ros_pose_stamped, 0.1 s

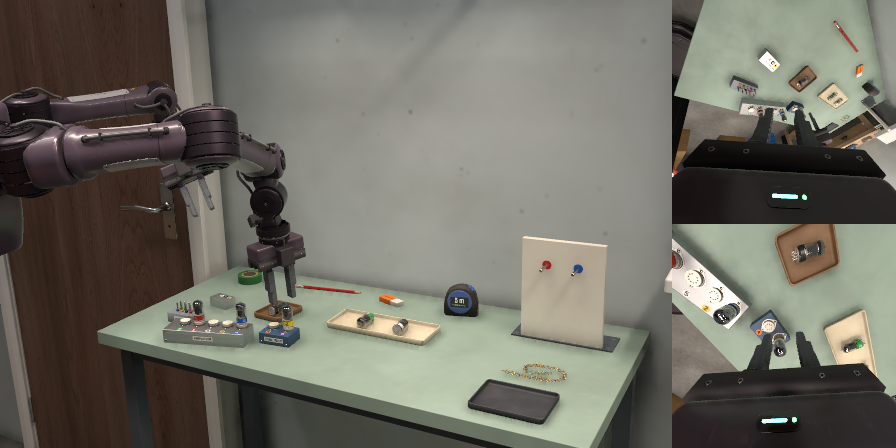R 504 -405 933, 8 -2 -100, 92 -38 8, 34. L 596 -126 1071, -14 -51 -85, 59 -73 34, 30. Camera -727 -1313 1489, 82 51 -26, 52 -85 -5
right_pose: {position: {x: 0.5042, y: -0.4050, z: 0.9327}, orientation: {x: 0.830, y: 0.556, z: 0.027, w: 0.031}}
right_gripper: {position: 0.0344}
left_pose: {position: {x: 0.5958, y: -0.1261, z: 1.0706}, orientation: {x: 0.919, y: 0.285, z: -0.146, w: 0.230}}
left_gripper: {position: 0.0298}

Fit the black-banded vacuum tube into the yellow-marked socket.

right_pose: {position: {x: 0.5124, y: -0.3946, z: 0.9287}, orientation: {x: 0.871, y: 0.488, z: 0.046, w: 0.043}}
left_pose: {position: {x: 0.5956, y: -0.1261, z: 1.0707}, orientation: {x: 0.919, y: 0.285, z: -0.146, w: 0.230}}
